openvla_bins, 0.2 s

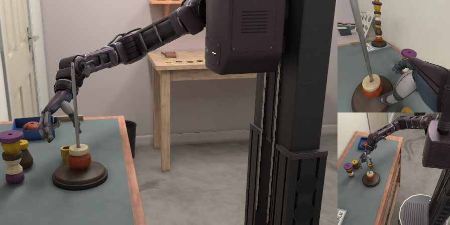R -267 53 1084, 37 92 -15, -76 21 -61, 65, tips 13 0 104, 20 78 106, 5 78 106, -8 34 56, -18 33 50. Base. Camera 1359, 0 -95 -30

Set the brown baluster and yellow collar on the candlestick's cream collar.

105 106 134 121 150 132 229 128 127 127 128 128 128 128 128 128 128 128 128 128 128 128 128 128 128
